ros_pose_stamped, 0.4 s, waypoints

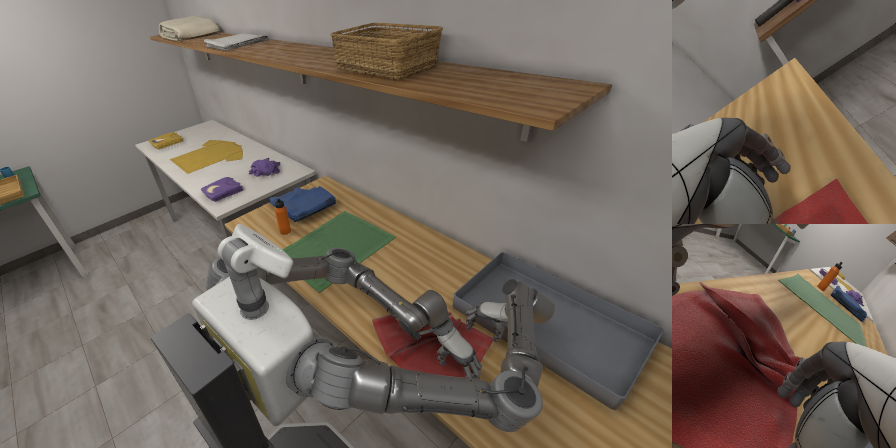R 650 -332 74, -1 7 -100, -3 100 7, 69, tips 12 8 134, 25 94 136, 6 93 136, -11 95 131. L 461 -339 76, 0 0 -100, -3 100 0, 69, tips 12 -8 134, 25 -94 136, 7 -94 135, -11 -95 132. Base. Camera -189 -608 1131, 54 61 -58, 70 -71 -9
right_pose: {position: {x: 0.6500, y: -0.3322, z: 0.0740}, orientation: {x: 0.017, y: -0.999, z: -0.034, w: 0.003}}
right_gripper: {position: 0.0692}
right_thumb: {thumb_x: 0.0116, thumb_y: 0.0080, thumb_z: 0.1340}
right_index: {index_x: 0.0247, index_y: 0.0937, index_z: 0.1356}
right_middle: {middle_x: 0.0064, middle_y: 0.0932, middle_z: 0.1356}
right_ring: {ring_x: -0.0110, ring_y: 0.0946, ring_z: 0.1313}
left_pose: {position: {x: 0.4608, y: -0.3389, z: 0.0758}, orientation: {x: 0.016, y: -1.000, z: 0.002, w: 0.002}}
left_gripper: {position: 0.0692}
left_thumb: {thumb_x: 0.0117, thumb_y: -0.0084, thumb_z: 0.1337}
left_index: {index_x: 0.0248, index_y: -0.0938, index_z: 0.1357}
left_middle: {middle_x: 0.0068, middle_y: -0.0937, middle_z: 0.1353}
left_ring: {ring_x: -0.0114, ring_y: -0.0946, ring_z: 0.1315}
base: {forward: 0.0000, left: 0.0000, turn_left: 0.000}

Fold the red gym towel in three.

right_pose: {position: {x: 0.6495, y: -0.3365, z: 0.0147}, orientation: {x: 0.017, y: -0.999, z: -0.038, w: 0.002}}
right_thumb: {thumb_x: 0.0117, thumb_y: 0.0078, thumb_z: 0.1340}
right_index: {index_x: 0.0248, index_y: 0.0935, index_z: 0.1356}
right_middle: {middle_x: 0.0064, middle_y: 0.0924, middle_z: 0.1356}
right_ring: {ring_x: -0.0111, ring_y: 0.0944, ring_z: 0.1313}
left_pose: {position: {x: 0.4608, y: -0.3437, z: 0.0160}, orientation: {x: 0.018, y: -1.000, z: -0.006, w: 0.000}}
left_thumb: {thumb_x: 0.0115, thumb_y: -0.0085, thumb_z: 0.1337}
left_index: {index_x: 0.0248, index_y: -0.0943, index_z: 0.1357}
left_middle: {middle_x: 0.0067, middle_y: -0.0934, middle_z: 0.1353}
left_ring: {ring_x: -0.0114, ring_y: -0.0944, ring_z: 0.1315}
base: {forward: 0.0000, left: 0.0001, turn_left: 0.000}
